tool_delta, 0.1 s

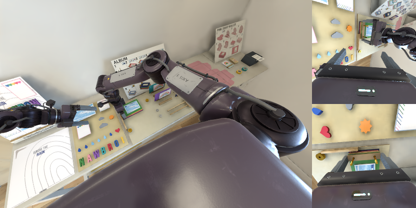R -241 657 349, 0 100 0, -51 0 86, 99. L -350 504 237, 61 71 35, 61 -71 36, 110. Base. Head -31 58. Camera 701, 0 85 53, 100 0 0

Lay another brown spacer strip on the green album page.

R500500501500500500511 L500500500 B500500500
